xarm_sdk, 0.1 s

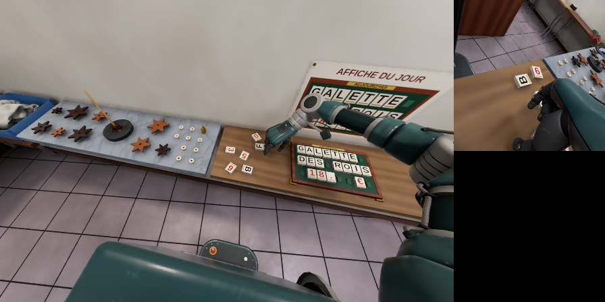R 515 -102 940, -3 3 -100, -50 86 4, 33, tips 15 14 124, 15 80 125, 6 44 74, -10 40 66, -21 39 59. Base. Camera 125 11 1465, 55 12 -82, 21 -98 0
arm.set_servo_cartesian([514.6, -102.2, 940.3, 177.6, -0.5, -149.7])
arm.set_gripper_position(291)
arm.move_thumb(15.1, 13.9, 124.4)
arm.move_index(15.0, 79.8, 125.4)
arm.move_middle(6.4, 43.8, 73.9)
arm.move_ring(-9.7, 40.1, 65.9)
arm.move_little(-21.0, 38.7, 59.3)
base.move(0.0, 0.0, 0.0)

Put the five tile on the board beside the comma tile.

arm.set_servo_cartesian([507.9, -57.8, 938.6, 178.7, -0.5, -132.1])
arm.move_thumb(15.7, 13.6, 124.7)
arm.move_index(15.4, 80.4, 125.4)
arm.move_middle(6.5, 43.7, 73.5)
arm.move_ring(-9.8, 39.7, 65.3)
arm.move_little(-20.8, 38.6, 59.3)
base.move(0.1, 0.1, 0.0)
